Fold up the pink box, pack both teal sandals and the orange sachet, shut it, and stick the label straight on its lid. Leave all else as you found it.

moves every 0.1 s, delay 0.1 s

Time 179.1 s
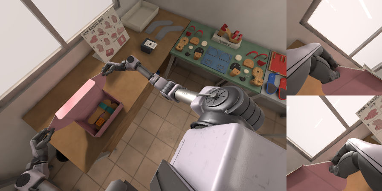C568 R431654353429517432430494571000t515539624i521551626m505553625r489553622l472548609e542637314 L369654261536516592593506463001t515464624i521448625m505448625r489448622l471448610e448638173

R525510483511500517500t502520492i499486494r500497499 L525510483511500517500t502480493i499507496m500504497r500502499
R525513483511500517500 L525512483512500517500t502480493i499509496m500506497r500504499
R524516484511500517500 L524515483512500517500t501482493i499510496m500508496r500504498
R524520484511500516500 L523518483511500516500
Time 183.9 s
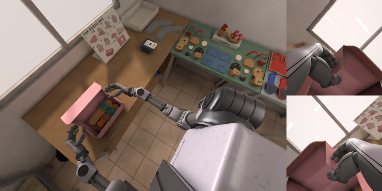C568 R442659318413509451450484585032t515524624i523570626m505571626r487570621l467571610e562651274 L406658264511510599598516488032t515476624i523429625m505430625r487429621l467430609e495651171

hold
Rt500498500i500501500m500501500r500501500l500502500 Lt500502500i500501500m500498500r500498500l500498500
R501500498501500500500t500494500i500505500m500505500r500505500l499505500 L502501500501500501500t500505500i500496500m500495500r500495500l499494500
R502503496502500501500t500491500i501510500m500508500r499508500l498508500 L504503499501500502500t500508500i501491500m500492500r499492500l498492500
R506509493503499505500t500492500i501512499m500508499r499508500l498508500 L508509497503501505500t500508500i501489500m500492500r499492500l498492500
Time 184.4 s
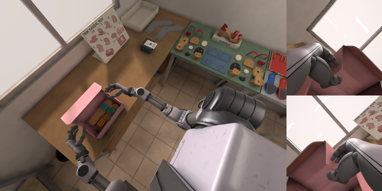C568 R442659318413509451450483585038t515520624i523573626m505574626r487574621l466574610e563651273 L407659264510509599598517488038t515480624i523427626m505426625r487426621l466425609e495651170

R510515491505499508500i501510499m500505500 L512515495505501508500i501491499
R512518491506500509500 L513517493506500509500i501494499
R511517492506500509500m500501500 L512517493506500509500
R509516493506500510500i500499501 L511516494507501510500t500501500i500500501
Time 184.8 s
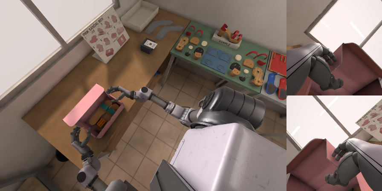C568 R447665314413503452453472584054t515514624i524585625m505581626r486580621l465581610e568650280 L412665262510503599595528490053t515486624i524415625m505420625r486419621l465419609e491650163

R509517493506500510500i500497501 L510517495507501510500i500502500
R508519494506500510500i500495501 L508518495506500510500i500504500
R506519495507499509500 L507518496506500509500i500505500
R504513499505499507500i500495500 L503513496505500507500i500505500
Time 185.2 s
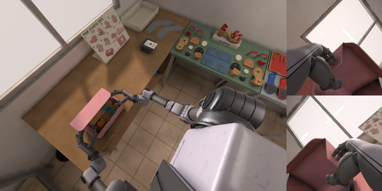C568 R450672311412495452458458581054t515514624i524583626m505580625r486580621l465581610e564650283 L416672259510495599590542493054t515487624i524416625m505419625r486419621l465419609e486650165

R504504503i500495500 L499505495
R506501507 L496501492i500504500
R508501510 L493500489
R510499516500500499500i500498499 L489500484
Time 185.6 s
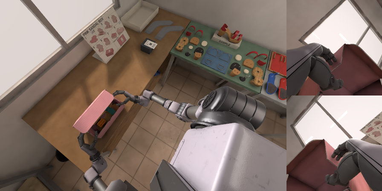C568 R453674313413492451460454579052t515513624i523580626m505580625r486580621l465581610e563649286 L415674256510492599588546495052t515487624i524420625m505419625r486419621l465419609e483650164

R513497522 L485498480499500499500
R516495527498500498500i500501500 L481495475498500497500i500499500
R517493531497500496500i500502500 L478492471497500496500
R513493524i500502500 L483493478498500497500
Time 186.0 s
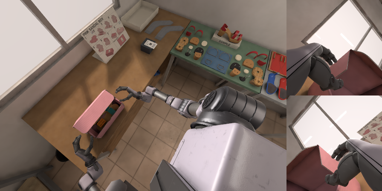C568 R459673323413494451459456580051t515513624i523579625m505580625r486580621l465581610e569647294 L408673247510494599590544493052t515487624i523421625m505419625r486419621l465419609e478647155

R506497511 L492497491
hold
hold
L501500500
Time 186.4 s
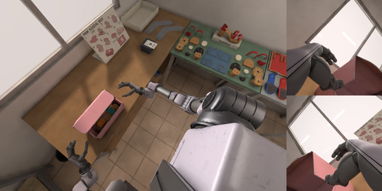C568 R461672328413495451458458580052t515513624i523580625m505580625r486580621l465581610e570646295 L405672243510495599590542493052t515487624i523420625m505419625r486419621l465419609e477646153

hold
R501493501500500499500t500497500i500503500m500502500r500503500l499502500 L498499494
R506472504t500494500i501506500m500506500r499506500l499506500 L489496477
R509454505500498499500t500491500i501509500m500509500r499509500l498508499 L482491464496502502500
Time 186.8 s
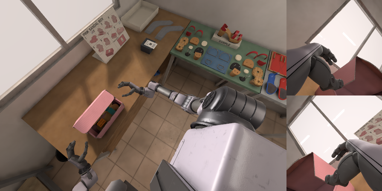C568 R462667329413496452458458580057t515511624i524583625m505583625r486583621l464584610e575645296 L403671238510495599590542493052t515487624i523420625m505419625r486419621l465419609e476645150

R506445501503493497500t500492500i501508500m500508500r499508500l499506499 L481483467486505508500
R498450495506487494500 L483477479478507514500
R487463489510480491500l500501500 L487476490475508516500
R480478484512475488500 L491479497475509516500
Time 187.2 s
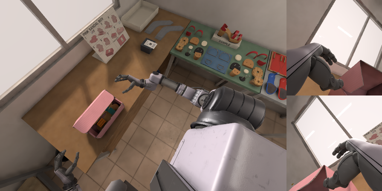C568 R462647326424508436440456567073t515503624i525591625m505591625r485591621l463590609e583639305 L396664228518525595581552471052t515487624i523420625m505419625r486419621l465419609e468635134

R475483481513471486500 L492480499474509516500
R472484479514469484500 L492477500472509518500
R470484477516468482500 L491476501471510519500
R469484475517466481500 L491476502470510520500
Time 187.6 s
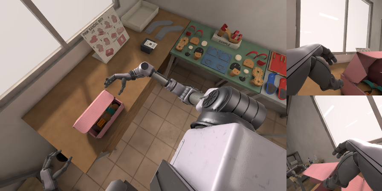C568 R452641316464537414410464523073t515503624i525591625m505591625r485591621l463590609e559642309 L393656227519565574560552439052t515487624i523420625m505419625r486419621l465419609e462629128

R467488472515470484500 L491476502468510520500
R465495467510480490500 L491476502468509520500
R468506467506489494500 L492478501469509520500
R471514474 L494480501469510520500
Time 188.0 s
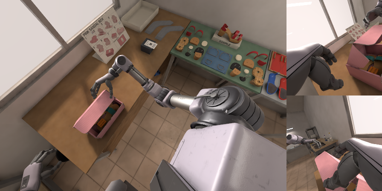C569 R439640303500553415403480488073t515503624i525591625m505591625r485591621l463590609e526639301 L389647227502594534537531412052t515487624i523420625m505420625r486419621l465419609e456633140

R474520487 L495483501475508516500
R480525501 L498491501487504507500
R489528505502500503500
R497529502505500507500
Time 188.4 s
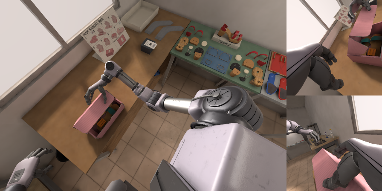C568 R430650301500555416403479486074t517502624i525591625m505591625r485591621l463590609e518637298 L387642226491599512527514405052t515487624i523420625m505420625r486419621l465419609e453637154

R507529496509500513500
R516528489512501518500t496502500 L500501500
R520528486513501521500t496502500
R519528487513500520500
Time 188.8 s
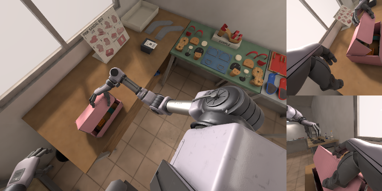C568 R435662298486566426410460481074t516502624i525591625m505591625r485591621l463590609e528643292 L387642226491599512527514405052t515487624i523420625m505420625r486419621l465419609e453637154

R514521491510500516500t497502500
R507510495
hold
Rt498501500
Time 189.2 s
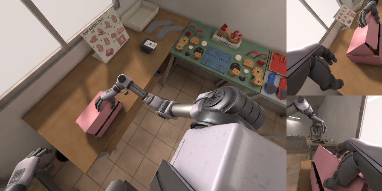C568 R438668295476569432417449478074t515503624i525591625m505591625r485591621l463590609e534646288 L387642226491599512527514405052t515487624i523420625m505420625r486419621l465419609e453637154

Rm500499500
R498503501501498502500
R496508503503496505500
R497513503505495509500i500499500
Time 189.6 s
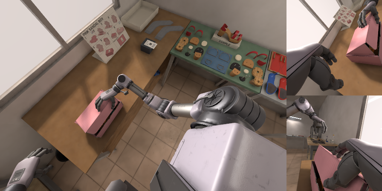C568 R438669296476570433419447474074t515503624i525591625m505591625r485591621l463590609e533645290 L387642226491599512527514405052t515487624i523420625m505420625r486419621l465419609e453637154

R503519500508497512500m500499500
R506518495508502511500i500499501
R507513492506509506500
R506506492504513503500i500498501m500498501
